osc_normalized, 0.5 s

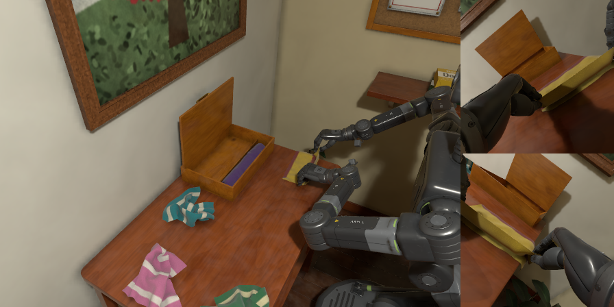R 461 -385 28, 40 17 -90, 89 17 43, 0, tips 15 42 125, 20 52 126, 4 47 126, -12 47 122, -28 49 109. L 452 -163 27, 42 -14 -90, -89 10 -44, 0, tips 13 -47 123, 24 -50 126, 4 -49 125, -12 -47 122, -28 -49 109. Camera 237 894 982, 37 -69 -62, -88 -47 0

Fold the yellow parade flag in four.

[0.002, 0.003, -0.010, 0.000, 0.000, 0.000, 1.00, 0.000, 0.000, 0.000, 0.000, 0.000, 0.000, 0.000, 0.000, 0.000, 0.000, 0.000, 0.000, 0.000, 0.000, 0.000, -0.005, -0.004, -0.005, 0.000, 0.000, 0.000, 1.00, 0.000, 0.000, 0.000, 0.000, 0.000, 0.000, 0.000, 0.000, 0.000, 0.000, 0.000, 0.000, 0.000, 0.000, 0.000]
